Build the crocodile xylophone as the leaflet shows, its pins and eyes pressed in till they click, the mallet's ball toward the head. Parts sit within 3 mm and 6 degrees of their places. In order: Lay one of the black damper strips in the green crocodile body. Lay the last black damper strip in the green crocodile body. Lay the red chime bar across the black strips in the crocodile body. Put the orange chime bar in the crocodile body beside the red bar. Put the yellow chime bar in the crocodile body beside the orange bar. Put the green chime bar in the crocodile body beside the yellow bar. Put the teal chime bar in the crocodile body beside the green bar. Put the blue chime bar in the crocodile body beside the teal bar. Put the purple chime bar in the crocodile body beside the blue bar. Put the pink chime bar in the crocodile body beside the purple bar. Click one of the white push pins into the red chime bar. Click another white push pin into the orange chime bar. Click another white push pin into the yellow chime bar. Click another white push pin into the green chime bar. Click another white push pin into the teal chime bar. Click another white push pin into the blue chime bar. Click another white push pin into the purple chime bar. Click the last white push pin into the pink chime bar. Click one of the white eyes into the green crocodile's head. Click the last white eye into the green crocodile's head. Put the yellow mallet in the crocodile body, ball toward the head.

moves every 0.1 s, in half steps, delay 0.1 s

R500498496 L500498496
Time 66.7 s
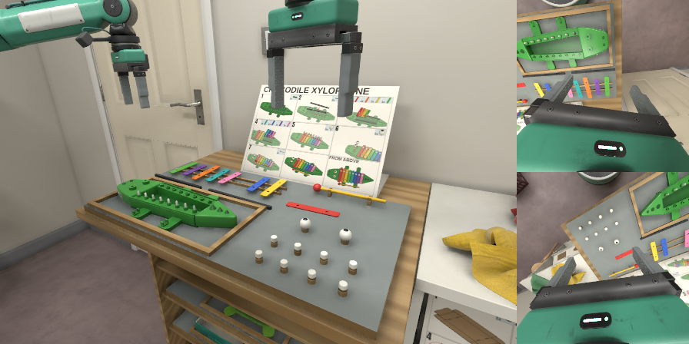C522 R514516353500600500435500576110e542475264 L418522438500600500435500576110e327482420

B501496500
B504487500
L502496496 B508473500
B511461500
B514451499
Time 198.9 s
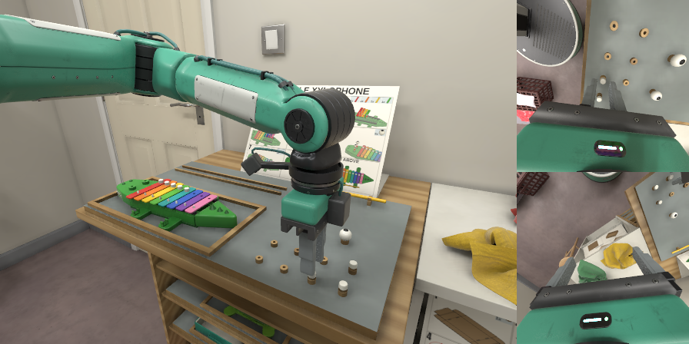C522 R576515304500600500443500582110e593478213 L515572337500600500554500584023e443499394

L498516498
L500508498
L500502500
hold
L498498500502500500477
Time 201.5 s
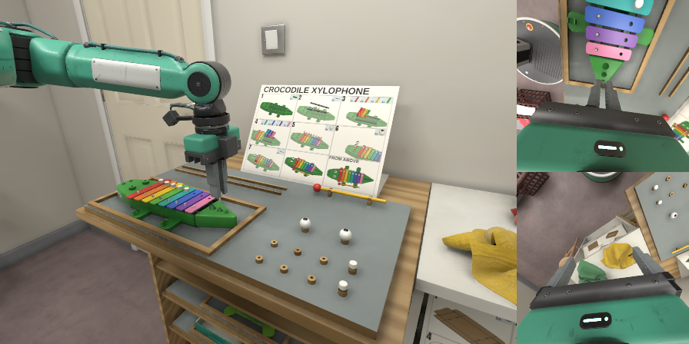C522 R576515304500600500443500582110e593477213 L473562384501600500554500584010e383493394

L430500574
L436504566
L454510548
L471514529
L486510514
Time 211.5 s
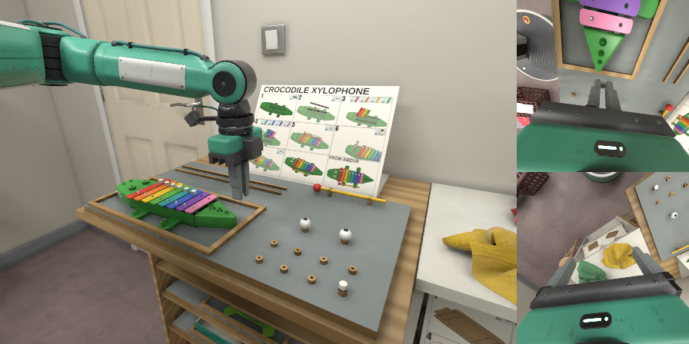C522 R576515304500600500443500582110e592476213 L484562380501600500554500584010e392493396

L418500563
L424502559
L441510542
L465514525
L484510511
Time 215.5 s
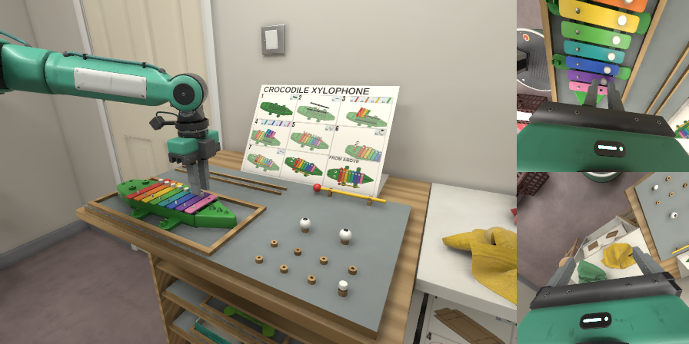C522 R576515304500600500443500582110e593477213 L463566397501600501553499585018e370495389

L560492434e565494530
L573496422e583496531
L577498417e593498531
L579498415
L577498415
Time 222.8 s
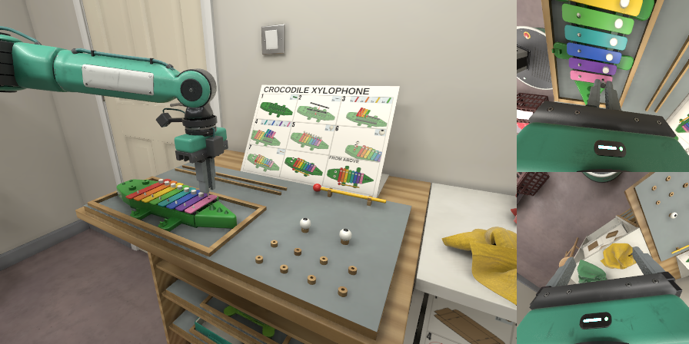C522 R576515304500600500443500582110e592477213 L467565394500600500554500584010e374495391

hold
hold
L500500498
L500504498
L500506498
L500508496
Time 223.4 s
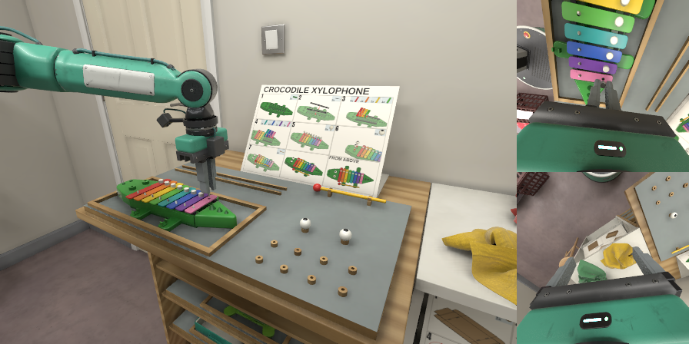C522 R576515304500600500443500582110e592477213 L468565394500600500554500584010e375495391

L498508496
L498508498
L498510498
L498514498
L498518498
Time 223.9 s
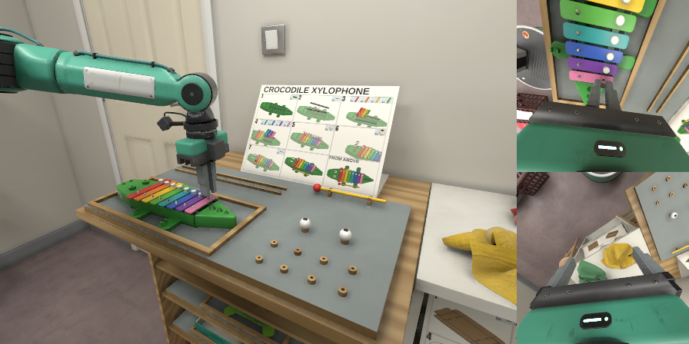C522 R576515304500600500443500582110e592477213 L468567394500600501554499584010e375495391

L498522498
L496526498
L496526498
L496520498
L496516496
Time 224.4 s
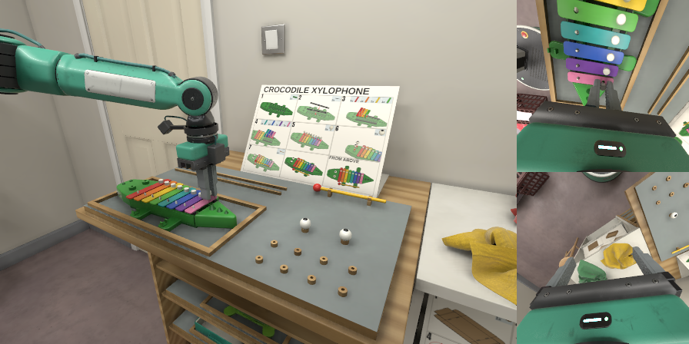C522 R576515304500600500443500582110e592477213 L468569394501600501554499584011e375496391

hold
hold
hold
L496506498
L496498498498498500510
L496498498498498500506
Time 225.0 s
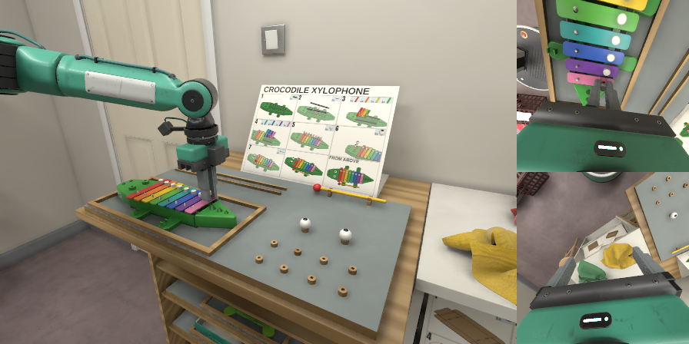C522 R576515304500600500443500582110e592477213 L468569394501600501554499584011e375496391

L498498498500500500500
hold
L500494496
L500486496
L500476498
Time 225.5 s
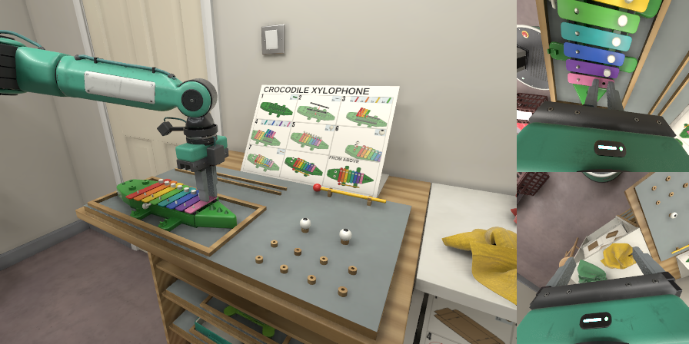C522 R576515304500600500443500582110e592477213 L467569394500600500554500584017e375496391

L502478496e504490504
L504484494
hold
hold
L500498498500500500483
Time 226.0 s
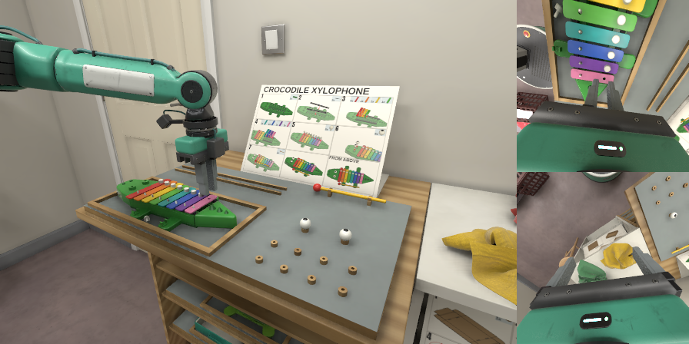C522 R576515304500600500443500582110e592477213 L468565394500600500554500584017e375494391

hold
hold
hold
hold
L498502498
L498506500
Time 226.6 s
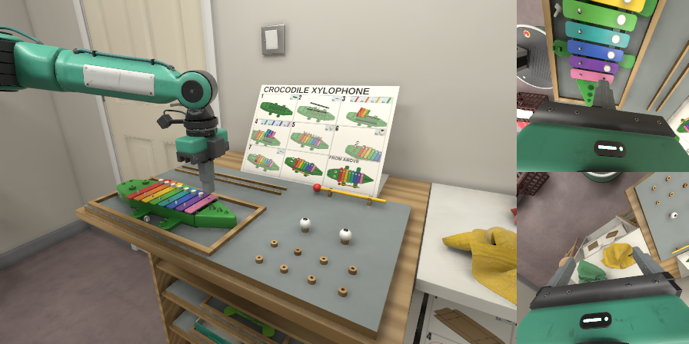C522 R576515304500600500443500582110e593477213 L468565394500600500554500584000e375494391

L498506500
L500506500
L498506498
L498508498
L498512496
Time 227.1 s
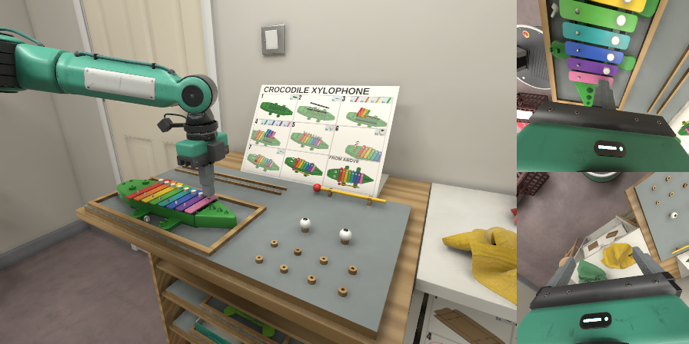C522 R576515304500600500443500582110e593477213 L467568394500600500554500584000e375495391

L498512496
L498506498
hold
hold
hold
L500480498
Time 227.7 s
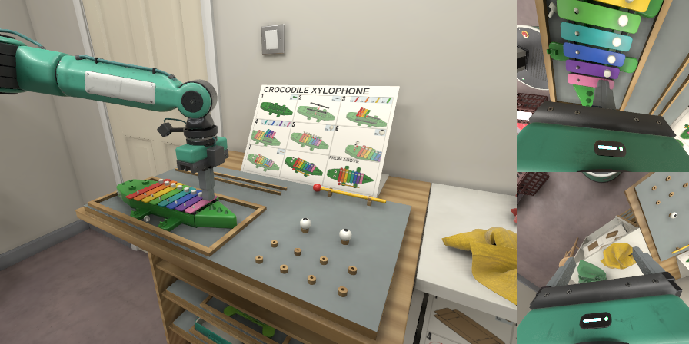C522 R576515304500600500443500582110e593477213 L467570394500600500554500584000e375495391

L502462498500500500520
L502458498
L502466498
L500482498
hold
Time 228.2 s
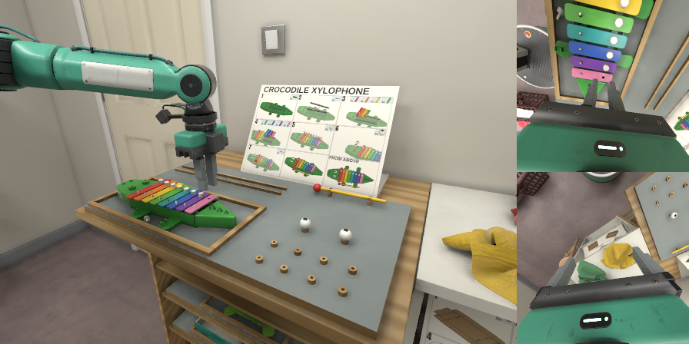C522 R576515304500600500443500582110e593477213 L468562394500600500554500584020e374494391

hold
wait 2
L488496494502484500508
L476498491502468500500
L468498489500462500500
L466498491500462500500
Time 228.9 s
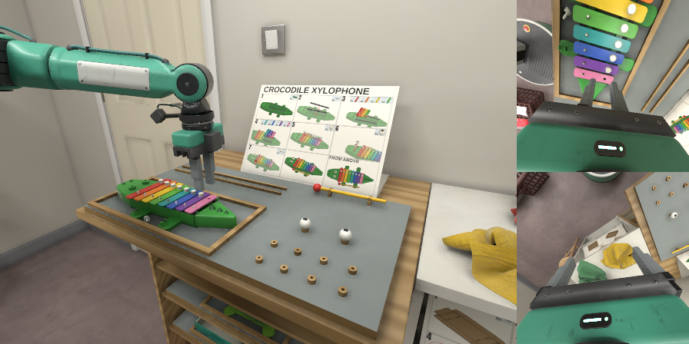C522 R576515304500600500443500582110e592477213 L465562394500600501544499590028e372494390

L468498491500460500500
L468498491500460500500
L468498489500462500500
L468498489500462500500
L468500489498462500500
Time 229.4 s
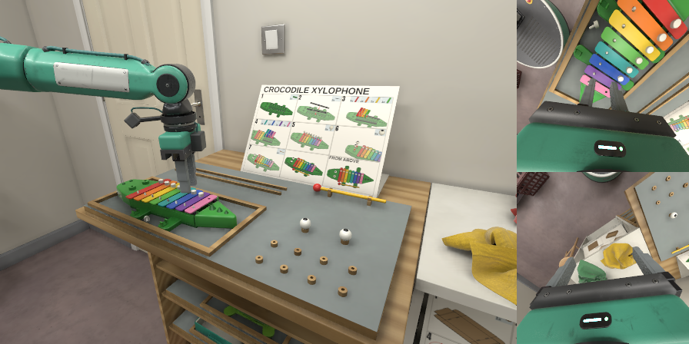C522 R576515304500600500443500582110e593477213 L457562392501600501510499599028e363495385

L468498489498462500500
L468498491500460500500
L468498491500460500500
L470498489500462500500
L468500489500462500500
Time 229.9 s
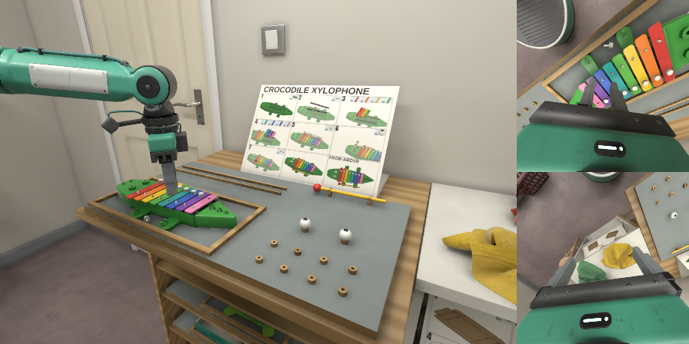C522 R576515304500600500443500582110e592477213 L448562390501600500474500597028e355495380

L468502489500462500500
L470502491500462500500
L470504491500462500500
L470508491500462500500
L472512491500462500500e481504483
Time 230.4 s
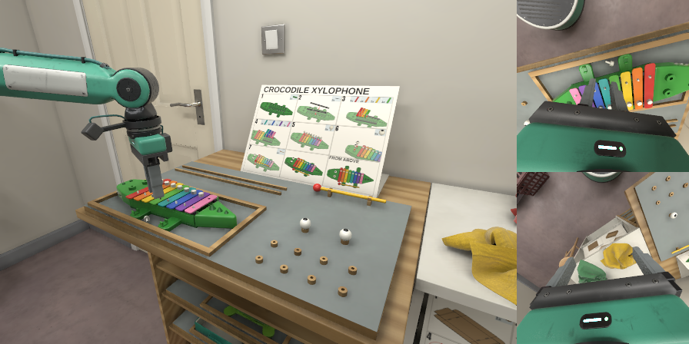C522 R576515304500600500443500582110e593477213 L440563388501600500442500582028e348495374

Re500504504 L476516491500462500500e486508486
L484520493500462500500
L490520496500464500500
L494516496500478502500
L498504496500492500500
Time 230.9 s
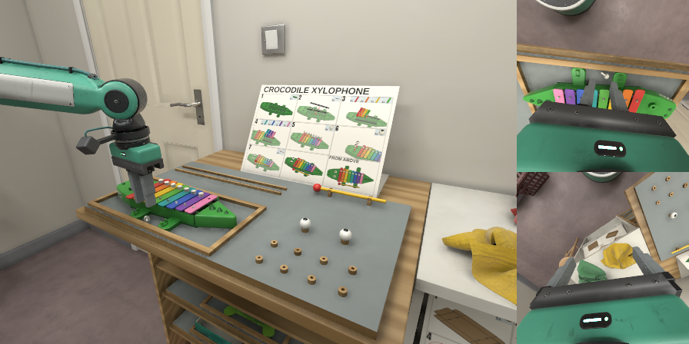C522 R576515304500600500443500582110e592477213 L434569387501600500418500557028e344495370

hold
hold
L500498498
L500502498
L500508500
